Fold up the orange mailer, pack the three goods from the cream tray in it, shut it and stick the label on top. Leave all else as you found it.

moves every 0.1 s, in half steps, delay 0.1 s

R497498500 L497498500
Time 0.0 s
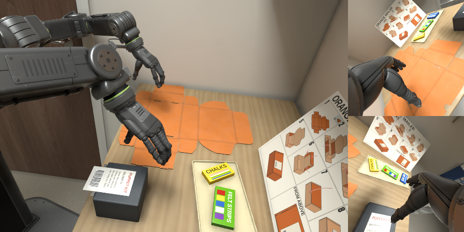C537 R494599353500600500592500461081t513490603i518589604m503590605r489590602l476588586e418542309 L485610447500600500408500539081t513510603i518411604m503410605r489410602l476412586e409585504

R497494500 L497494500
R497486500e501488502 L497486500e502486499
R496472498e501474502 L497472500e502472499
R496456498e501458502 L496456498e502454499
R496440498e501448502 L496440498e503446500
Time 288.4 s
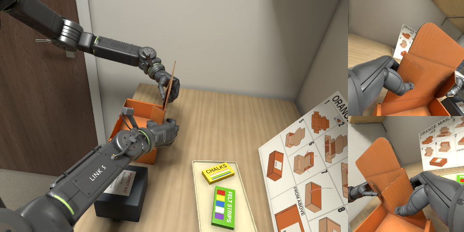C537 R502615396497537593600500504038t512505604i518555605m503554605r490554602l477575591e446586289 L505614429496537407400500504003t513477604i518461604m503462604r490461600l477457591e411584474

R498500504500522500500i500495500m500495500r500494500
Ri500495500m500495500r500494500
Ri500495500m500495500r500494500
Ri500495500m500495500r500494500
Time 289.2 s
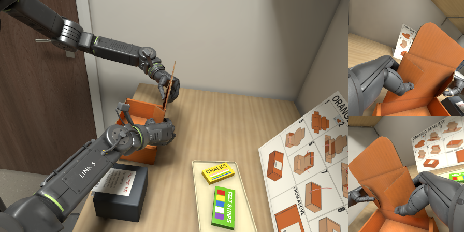C537 R502615397507537592600500493026t512506604i518545606m504545605r490542602l477575592e443590291 L505614429496537407400500504003t513477604i518461604m503462604r490461600l477457591e411584474

Rt501514499i499494498m500496499r500497500l500499500
R499498498t501512499i499492498m500495499r500496500
Rt500511498i499490497m500495499r501496499l500499500 Lt498470487r501500501
Rt500511498i499488496m500495499r501496498l500499500
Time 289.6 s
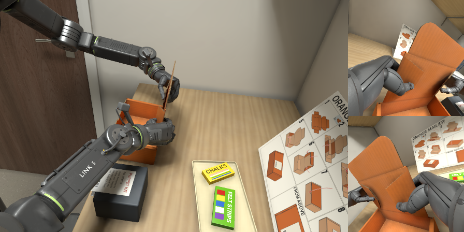C537 R502615397507538592600500493013t513516604i517542605m503542604r489539602l477573592e443590292 L505614429496537407400500504003t513477604i518461604m503462604r490461600l477457591e411584474

Rt500510498i499489495m500495499r500498499l500499500
Rt500510498i499489495m501495499r499500500l500498500
R496498498500502497500t500511498i500488495m501495499 L496500498500502497500
R493498498501502494500t500513497m501495498r500499500 L496500498501504494500
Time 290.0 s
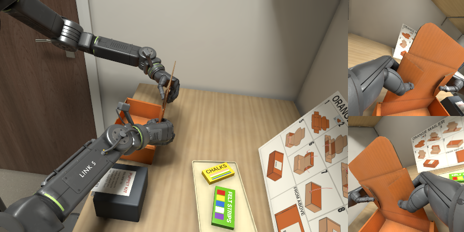C537 R502615397507537592600500492005t512520604i517538604m504537604r490537601l477571592e443590292 L505614428496537407400500504003t513477604i518461604m503462604r491461601l477457591e411584474

R492496496499502493500t500516496l500498500 L493500498501504492500
R492496496499502493500t501519495i498489495 L493500498499504490500
R492496496499502493500t501520494m499495497 L493500498499504490500
R492496496501502492500t501521494i498488494l500498500e490506501 L493500498499506490500
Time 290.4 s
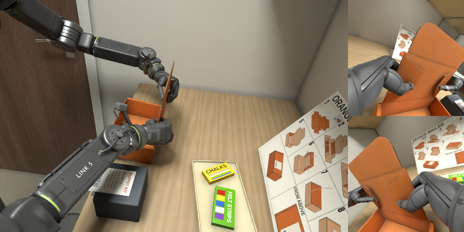C537 R501615397509538592600497491004t513520604i518537604m505536604r490536601l477569592e440592292 L504614428495537407400503507003t513477604i518461604m503462604r491461601l477457591e411585473

R492496496501502492500t501522493m499494496e487506500 L493502498501506492500
R492496496501502492500t501523493i497487493m499493496r501499500l500498500 L493502498501504492500
Rt502524492l500498500
Rt502525492 L496502498500502497500
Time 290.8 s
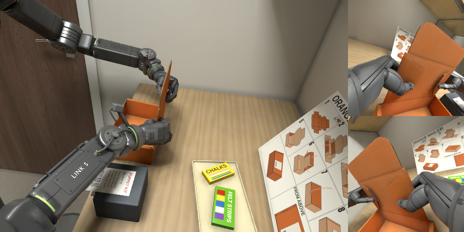C537 R500614397512537592599492490004t513521604i518538604m504536604r490536601l477567592e438593292 L504614428494537407401508510003t513477604i518461604m503462603r491461601l477457591e411586472

Rt502526491i497485492r500499499l500498500
Rt502527490m501492495l500498500
Rt502528489i497484491r500498499l500498500 Lt497470487i498515492m502513490r500501499
Rt502526491i497485492l500498500 Lt498472489i498513493m501512492
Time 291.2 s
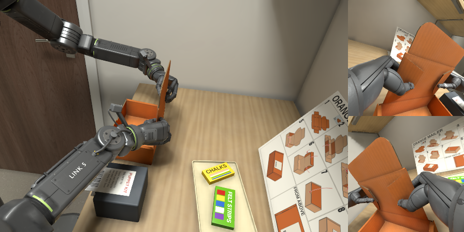C537 R500614397512537592599492490003t513521604i518538604m504536605r490536601l477565592e438593292 L504614428494537407401508510003t513477604i518461604m503462603r491461601l477457591e411586472

R495496494t501512497i499493497m500496498r500499500l500499500 L494502502t498487496i499506497m501506496r499500500
R488496492500500503500t500499500i500501500m499500500r500501500l500501500 L490502506501500502500t500501500i501500500m500500499r500499501
R484498490499500506500t500499500m500501500l500503500 L486502512501500504500i500499501m500499500r500498501l500499500
R481498487499502506500t500499500i500502501m500502500r500502500l500504500 L485502513502500506500t499502500m500499500r501497500l500498500
